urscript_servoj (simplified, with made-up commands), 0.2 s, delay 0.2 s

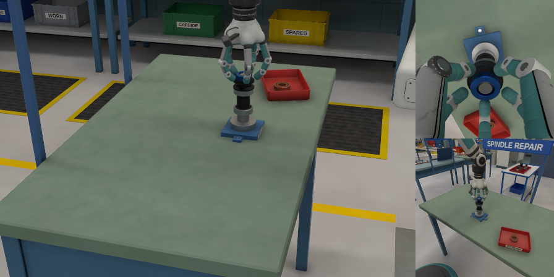R joints 15 39 104 0 37 46, 571 -134 167, 0 0 -100, 50 -87 0, 51, tips 0 -34 146, 32 -10 146, 20 27 146, -19 26 146, -32 -10 146. Torso joints 859. Base. Camera 91 1225 724, 35 -81 -46, -92 -39 -2
servoj([0.2566, 0.6757, 1.8151, -0.0042, 0.6530, 0.7994])
rq_move(173)
set_thumb([0.000, -0.034, 0.146])
set_index([0.032, -0.010, 0.146])
set_middle([0.020, 0.027, 0.146])
set_ring([-0.019, 0.026, 0.146])
set_little([-0.032, -0.010, 0.146])
set_torso([0.859])
set_base([0.000, 0.000, 0.0000])

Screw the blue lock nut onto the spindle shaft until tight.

servoj([0.2578, 0.6766, 1.8124, 0.0048, 0.6550, -0.0407])
rq_move(172)
set_index([0.032, -0.011, 0.146])
set_middle([0.020, 0.028, 0.146])
set_ring([-0.020, 0.027, 0.146])
